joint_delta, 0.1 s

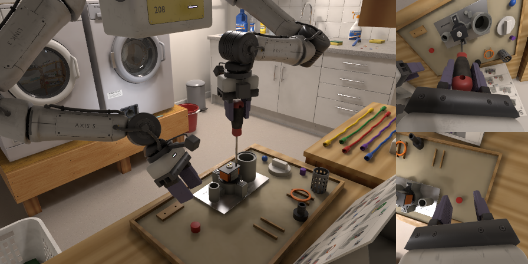R joints 6 56 -57 123 7 -49 -132, 347 -225 163, 55 25 -80, 42 -91 0, 46. L joints 53 17 -86 119 56 -101 67, 316 -11 277, 0 0 -100, 51 86 0, 32. Torso joints 748. Base. Camera 761 -579 570, -65 62 -43, 70 71 -4

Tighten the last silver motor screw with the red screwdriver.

R500500500500500500500500 L494501512491498497735468 B500500500
